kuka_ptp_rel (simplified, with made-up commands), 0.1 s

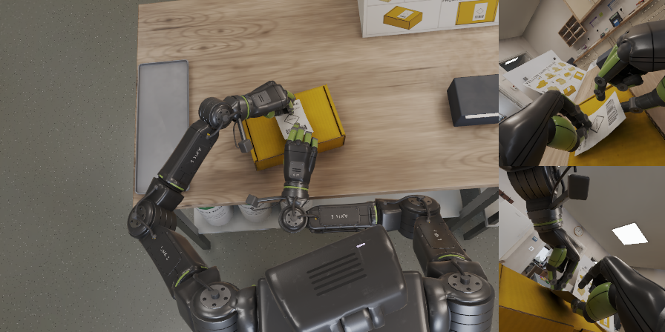R joints 43 3 -87 98 -57 -100 83, 487 53 975, 87 -15 -47, 46 -8 88, 10, tips 15 29 124, 15 64 125, 7 43 74, -10 40 66, -21 39 60. L joints 53 37 -51 87 -86 49 139, 560 73 956, 17 -37 -91, -36 84 -41, 0, tips 14 -43 121, 24 -50 125, 5 -50 126, -10 -42 60, -21 -40 55. Torso joints 437. Base. Camera -8 68 2179, 32 8 -94, -3 -99 -10

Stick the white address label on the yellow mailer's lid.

R: PTP_REL {A1 -0.72, A2 -0.04, A3 0.65, A4 -0.05, A5 -0.69, A6 0.62, A7 -0.33}
R: GRIP(10.9)
L: PTP_REL {A1 -0.33, A2 -0.03, A3 -0.01, A4 -0.11, A5 0.02, A6 -0.20, A7 -0.36}
